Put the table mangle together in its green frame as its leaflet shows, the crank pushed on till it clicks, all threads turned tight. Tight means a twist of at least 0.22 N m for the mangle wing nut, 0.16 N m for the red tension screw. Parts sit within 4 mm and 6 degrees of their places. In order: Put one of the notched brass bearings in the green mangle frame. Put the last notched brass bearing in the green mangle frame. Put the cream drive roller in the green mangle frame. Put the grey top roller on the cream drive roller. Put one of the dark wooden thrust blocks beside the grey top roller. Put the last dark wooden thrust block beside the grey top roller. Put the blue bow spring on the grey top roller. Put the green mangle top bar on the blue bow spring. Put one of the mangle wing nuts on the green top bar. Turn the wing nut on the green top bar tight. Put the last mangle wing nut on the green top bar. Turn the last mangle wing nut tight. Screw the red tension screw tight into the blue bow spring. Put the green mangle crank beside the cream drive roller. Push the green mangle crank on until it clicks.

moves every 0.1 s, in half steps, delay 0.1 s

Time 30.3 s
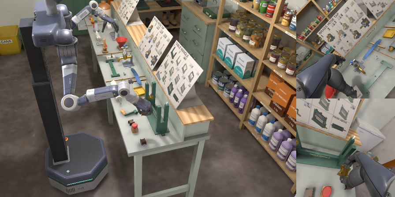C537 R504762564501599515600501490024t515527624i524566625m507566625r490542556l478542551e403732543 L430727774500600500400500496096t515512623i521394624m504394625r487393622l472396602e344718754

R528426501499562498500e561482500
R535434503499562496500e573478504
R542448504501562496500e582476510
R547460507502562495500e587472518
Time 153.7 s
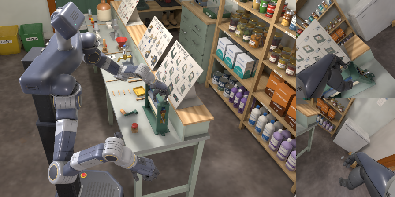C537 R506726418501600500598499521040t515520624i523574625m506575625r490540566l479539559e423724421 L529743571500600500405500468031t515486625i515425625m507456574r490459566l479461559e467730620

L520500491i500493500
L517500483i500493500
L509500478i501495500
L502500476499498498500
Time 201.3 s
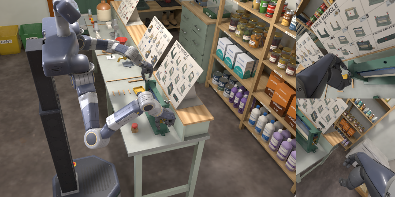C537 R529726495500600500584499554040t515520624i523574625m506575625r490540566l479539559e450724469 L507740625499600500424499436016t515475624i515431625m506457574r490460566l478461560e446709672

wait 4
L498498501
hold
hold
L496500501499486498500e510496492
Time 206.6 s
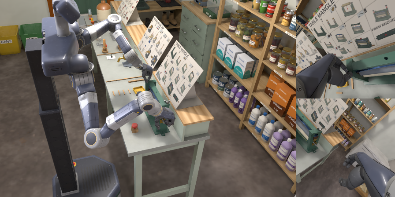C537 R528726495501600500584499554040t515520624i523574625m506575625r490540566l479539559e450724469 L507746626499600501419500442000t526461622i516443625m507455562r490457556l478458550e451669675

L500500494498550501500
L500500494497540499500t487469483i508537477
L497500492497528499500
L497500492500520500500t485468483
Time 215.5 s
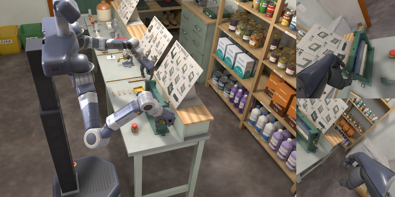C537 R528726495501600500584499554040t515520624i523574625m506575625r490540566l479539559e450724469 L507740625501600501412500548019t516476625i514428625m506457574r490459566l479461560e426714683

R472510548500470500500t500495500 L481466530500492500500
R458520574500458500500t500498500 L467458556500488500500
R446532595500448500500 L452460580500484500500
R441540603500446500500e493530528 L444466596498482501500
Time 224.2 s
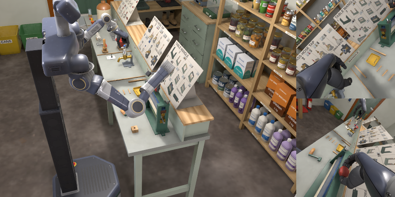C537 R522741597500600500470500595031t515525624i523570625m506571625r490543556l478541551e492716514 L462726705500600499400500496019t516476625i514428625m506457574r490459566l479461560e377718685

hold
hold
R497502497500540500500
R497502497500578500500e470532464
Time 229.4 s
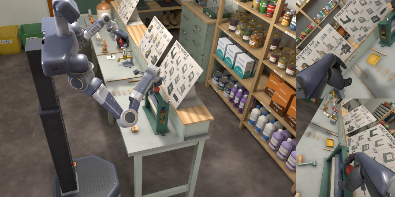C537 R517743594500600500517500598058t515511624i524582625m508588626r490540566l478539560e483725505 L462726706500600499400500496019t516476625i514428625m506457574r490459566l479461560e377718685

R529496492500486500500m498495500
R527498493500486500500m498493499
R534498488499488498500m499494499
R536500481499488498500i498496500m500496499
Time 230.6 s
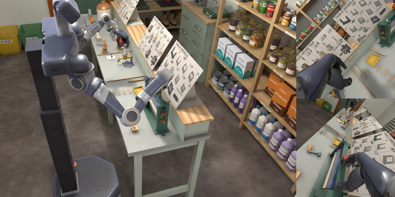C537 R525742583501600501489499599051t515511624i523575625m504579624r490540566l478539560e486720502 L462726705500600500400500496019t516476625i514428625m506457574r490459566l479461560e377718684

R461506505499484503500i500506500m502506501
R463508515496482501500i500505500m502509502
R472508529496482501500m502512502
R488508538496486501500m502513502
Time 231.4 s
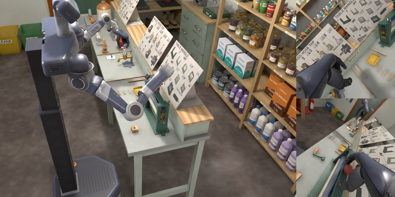C537 R521743593499600500467500594059t515511624i524582625m508589626r490540566l478539560e490718510 L462726706500600499400500496019t516476625i514428625m506457574r490459566l479461560e377718685

R527498505499488498500m498494499
R526498508501488497500m499493499
R519498506i499496500
Ri498494500
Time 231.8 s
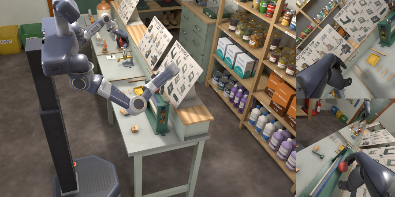C537 R527742595500600500458500591059t515511624i525587625m506583625r490540566l478539560e493713516 L462726705500600499400500496019t516476625i514428625m506457574r490459566l479461560e377718685

Ri498493500
R500500494500500500500
Ri499493500
Ri500492500
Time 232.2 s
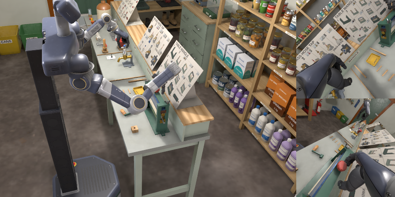C537 R528742595500600501458499591058t515511624i523585625m506582625r490540566l478539560e494712517 L462726705500600499400500496019t516476625i514428625m506457574r490459566l479461560e377718685

R502500493
R516500490500496500500i500491500e510482505
R528500484500490500500
R528500471498486501500i499490499
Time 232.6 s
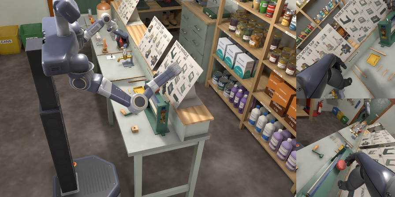C537 R530742595500600501456499590058t515511624i523586626m506582625r490540566l478539560e495711517 L462726705500600499400500496019t516476625i514428625m506457574r490459566l479461560e377718685

R518502460498486501500i500488499
R499502456500486500500
R484500459500484500500i502492500
R473500471500484500500i503499500
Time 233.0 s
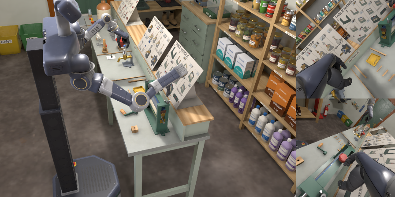C537 R534743588499600501448499585052t515511624i522574624m506582625r490540566l478539560e496708517 L463726705500600499400500496019t516476625i514428625m506457574r490459566l479461560e377718685

R473500484499486498500i502503501
R470502487498484501500i501507500
R467504484496484501500i500507500m502506501
R473506484m502509501
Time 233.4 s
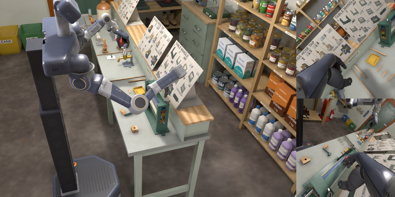C537 R530742584500600501440499580050t515511624i524578625m505574624r490540566l478539560e495709514 L463726705500600499400500496019t516476625i514428625m506457574r490459566l479461560e377718684

R480504486498494501500t500501500i500501500m503511502
R474504498m503510502
R464502513t500502500m501503501
R464500525t500506500i500497500m499497500r500500499l501500499
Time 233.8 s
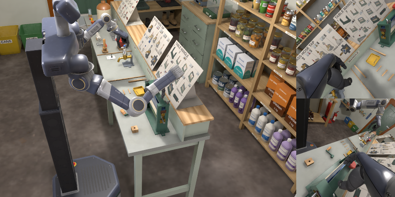C537 R524742583500600501437499578055t515512624i524581625m508583626r490540566l478539560e494711512 L462726705500600499400500496019t516476625i514428625m506457574r490459566l479461560e377718685

R472500535t500510500i499495500m498492499r500500497l501500497
R484498539t501515498i499493499m499490498e508490523
R497498539t499500500i500500501m500499500r500500501l500500501
R511498537t499495501i500501501m500501501l500500502
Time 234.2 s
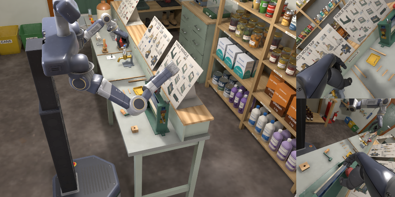C537 R519742591500600500437500577036t516524623i523575624m506575624r490540563l479539557e494712515 L462726705500600499400500496019t516476625i514428625m506457574r490459566l479461560e377718685

R517500530t499492501
R512498517r500500501
hold
hold
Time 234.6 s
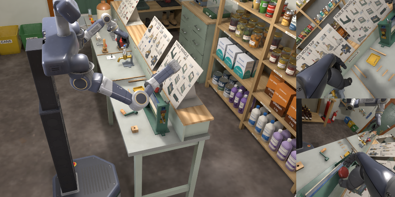C537 R522742597499600500437500578046t515516624i523577626m506577626r490540566l479539559e496709521 L462726705500600499400500496019t516476625i514428625m506457574r490459566l479461560e377718685

hold
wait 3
R499500496
hold
hold
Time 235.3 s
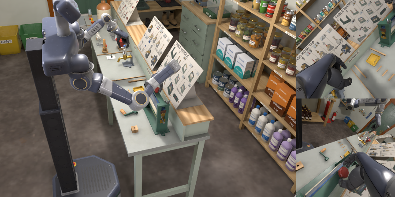C537 R522742597500600500437500578046t515516624i523577626m506577626r490540566l479539559e496709521 L462726705500600499400500496019t516476625i514428625m506457574r490459566l479461560e377718685

hold
R499504498t500509500i500491500m500491500
R500506500t501504500i500498499m500498499
Rt501513498i500493499m500494498r500500498l500500499
Rt500504500i500494500m500494500r500500501l500500501
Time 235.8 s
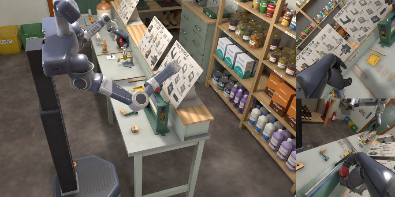C537 R523743597500600500437500578036t515521624i523572625m506573625r490540566l479539559e496709521 L462726705500600499400500496019t516476625i514428625m506457574r490459566l479461560e377718685

Rt500498500i500496500m500496500r500500501
Rt500502500i500499500m500501500r500500501l500500501
R499500496t501515497i499496499m500497498r500500498l500500498
Rt502526493i499491498m500492497r500500497l501500497
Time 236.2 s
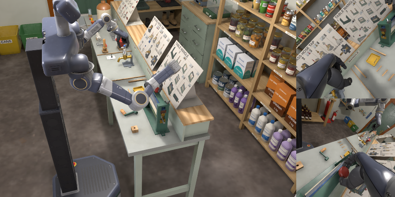C537 R523743597500600500437500578034t515522624i524570625m506571625r490540566l478539560e496709521 L462726705500600499400500496019t516476625i514428625m506457574r490459566l479461560e377718685

Rt503528491i499488496m499488496r500500497
Rt503528491i499485496m499486496r500500497l501501497
Rr500500497
Rr500500497l500500498
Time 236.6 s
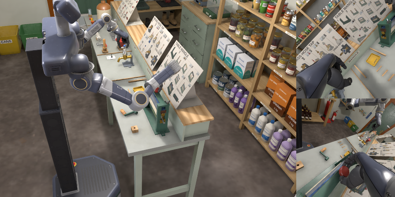C537 R523743597500600500437499578029t515525624i524569625m506569625r490540562l479540556e496709521 L462726705500600499400500496019t516476625i514428625m506457574r490459566l479461560e377718685

Rr500500497l500500498
R497500499500504500500
R497500499500522500500t503527491i498487496m500488496r500501497l500501498
R497498497500540500500
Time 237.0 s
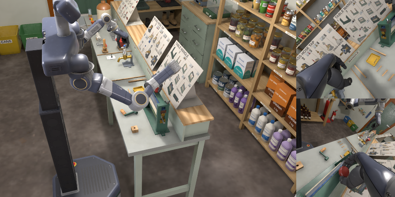C537 R523743597500600500440500580029t515524624i524568625m505569625r490540559l479540554e496710521 L462726705500600499400500496019t516476625i514428625m506457574r490459566l479461560e377718685

R497498497500548500500t503526492i498488497m500489496l500501498
R499500498500550500500r499501498
R499500498500550500500e482520468
R497500499500550500500t503525492m500490496r500501499l500501499
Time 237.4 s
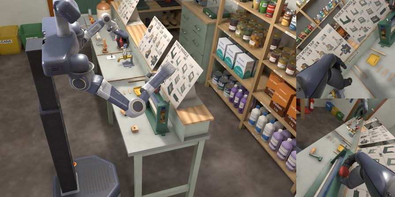C537 R523743597500600500472500596029t515524624i524569625m506569625r490541557l478541552e492716515 L462726705500600499400500496019t516476625i514428625m506457574r490459566l479461560e377718685

R497500499500550500500i498488497r500502499
R499500498500550500500t503524493i498489497m500490497
R499498498500550500500
R499500498500552500500
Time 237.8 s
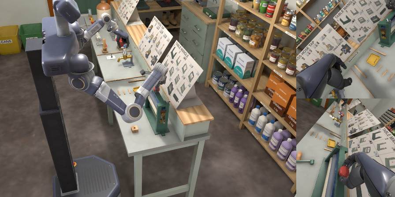C537 R523743597499600500510500600030t515524624i524569625m506569625r490543556l478542551e488720509 L462726705500600499400500496019t516476625i514428625m506457574r490459566l479461560e377718684

R499500498500552500500
R499500498500550500500e492510496
R499500498500550500500
R499500498500550500500
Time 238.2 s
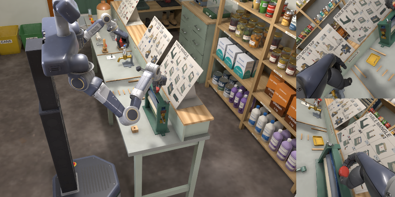C537 R523743597500600500547500588030t515524624i524569625m506569625r490543556l478542551e485723508 L462726705500600499400500496019t516476625i514428625m506457574r490459566l479461560e377718685

R499500498500550500500
R499498498498550501500
R499500498498550501500
R499500498500550500500
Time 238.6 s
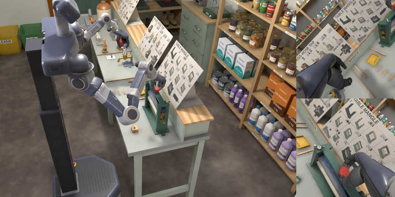C537 R523743597499600500576501564030t515524624i524569625m506569625r490543556l478542551e484726511 L462726705500600499400500496019t516476625i514428625m506457574r490459566l479461560e377718685

R499498496500550500500e507496527
R499500496500550500500
R499500498500550500500
R499498498498550501500
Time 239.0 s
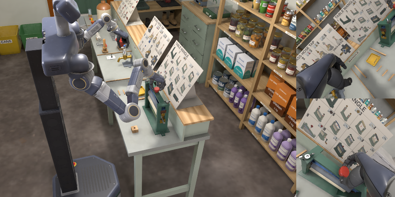C537 R523743597500600501595500531030t515524624i524569625m506569625r490543556l478542551e485726517 L462726705500600499400500496019t516476625i514428625m506457574r490459566l479461560e377718685

R499498498498550501500
R499500496500550500500
R499498496500550500500e508488542
R499498496500550500500
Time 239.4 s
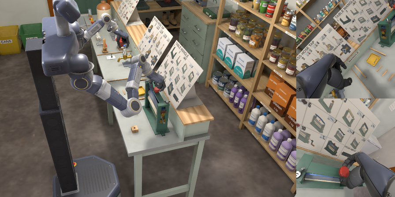C537 R523743597499600501600501493030t515524624i524569625m506569625r490543556l478542551e486725527 L462726705500600499400500496019t516476625i514428625m506457574r490459566l479461560e377718685

R499498498500550500500
R498498501501548502500e533448529
R497500499501548502500e567392509
R499500496498550501500e562376508
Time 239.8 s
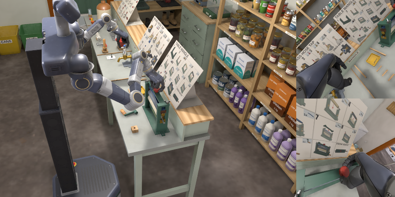C537 R523743598499600501590501457029t514525624i524569625m506570625r490543556l478542551e489719535 L462726705500600499400500496019t516476625i514428625m506457574r490459566l479461560e377718685

R499500496498552501500e538394525
R499498496501552502500e521414531
R498498494501550502500e512428534
R498498494501550502500t507522493m500489496e504440537
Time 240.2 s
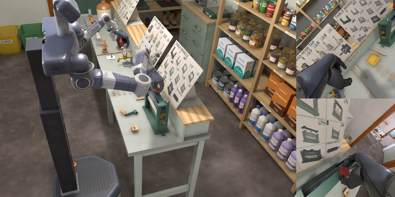C537 R523743598500600501567501426029t512525624i524569625m506570625r490543556l478542551e499696539 L462726705500600499400500496019t516476625i514428625m506457574r490459566l479461560e377718685

R498498494501552502500e498452537
R498498494500552500500t509522493i497489497e494458538
R496498495500550500500t510523493e492462539
R496498495501548502500t512524493e491472535
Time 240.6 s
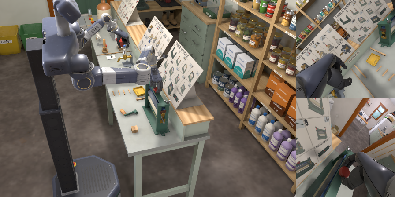C537 R523743597500600500535500406029t510525624i524568625m507570625r490543556l478542551e499685547 L462726705500600499400500496019t516476625i514428625m506457574r490459566l479461560e377718685

R499496496501530502500
R501496497500512500500t514525493i498488497
hold
Rt516524493
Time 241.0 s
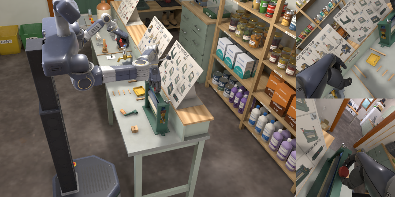C537 R522743597499600500518500402029t509525624i524569625m506569625r490543556l478542551e498681551 L462726705500600499400500496019t516476625i514428625m506457574r490459566l479461560e377718685

R499500496500500500500
hold
Rt517524492i496487496
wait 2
Rt509513498i499493499m500495499
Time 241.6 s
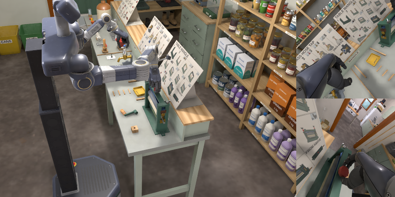C537 R522743597499600500519500402029t510525624i524569625m506568625r490543556l478542551e498682551 L462726705500600499400500496019t516476625i514428625m506457574r490459566l479461560e377718685

Rt499500500i501500500m500499500
Rt500498500i501501500m500501500
Rt500498500i500503500m500503500
Rt502497500i500504500m500504500
Rt503492500i500507500m500508500r500499502l500499501
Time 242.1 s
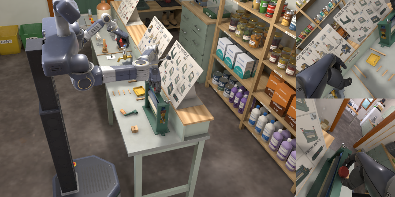C537 R522743597499600500518500402034t509522624i525571625m506571625r490543556l478542551e498682551 L462726705500600499400500496019t516476625i514428625m506457574r490459566l479461560e377718685

Rt505492500i499505500m500506500r500496504l501498505
Rt504496500r500499505l500499503
Rr500499503l501498506
Rt502501500r500501504
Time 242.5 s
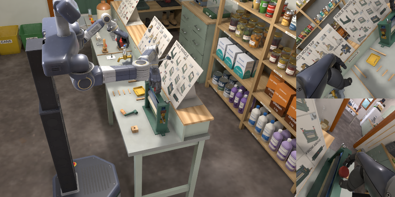C537 R522743597499600500518500402047t514515624i524577625m506577625r490541560l478541554e498682551 L462726705500600499400500496019t516476625i514428625m506457574r490459566l479461560e377718685

Rr500500504
Rl500500502
Rr500500502
Rr500500502
hold
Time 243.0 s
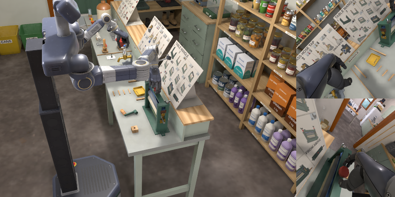C537 R522743597499600500518500402046t515516624i524577625m506577625r490541565l478539559e498682551 L462726705500600499400500496019t516476625i514428625m506457574r490459566l479461560e377718685

R499484496500498500500r500499501e500480500
R499456498500496500500e499454503
R496448499502482499500e500434494
R491464499502458499500e500426487
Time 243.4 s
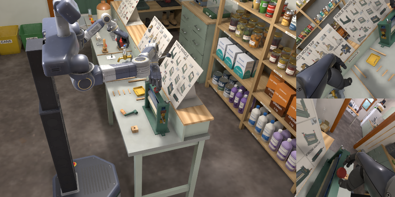C537 R523737597499600500521500402046t515516624i524577625m506577625r490540566l478539559e498677551 L462726705500600499400500496019t516476625i514428625m506457574r490459566l479461560e377718685

R490482497500444500500t500505500i500495500m500495500e499436479
R490490497500438500500e502456474
R489496500500434500500i500495500e503470467
R489496500500434500500t500503500i500495500m500495500e505476460
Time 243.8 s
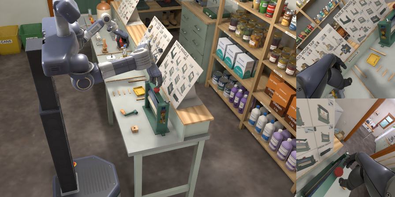C537 R521734598500600500560500420038t515520624i524573625m506573625r490540566l478539559e498663546 L462726705500600499400500496019t516476625i514428625m506457574r490459566l479461560e377718685

R489496498500436500500t500503500e504478458
R489496500500436500500t500503500e503476454
R489496500500436500500t500503500e503482454
R489496500503436501500i500498500m500499500e502484446
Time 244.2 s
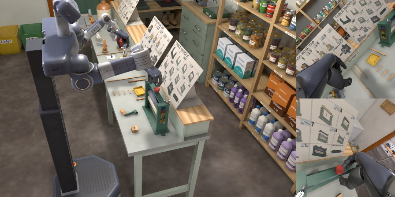C537 R519733598500600499591500459031t515523624i524569625m506569625r490540566l478539559e499658537 L462726705500600499400500496019t516476625i514428625m506457574r490459566l479461560e377718685

R489498500503434501500t501509499i499494499m500495499r500500498l501500499e501488442
R489498500502434499500t500502500i500499500m500499500r499500500l501500500e499490443
R487498500502436499500i500502500m500501500r500500501e499494441
R487498498500436500500t499497501r500500501l500500501e497498442
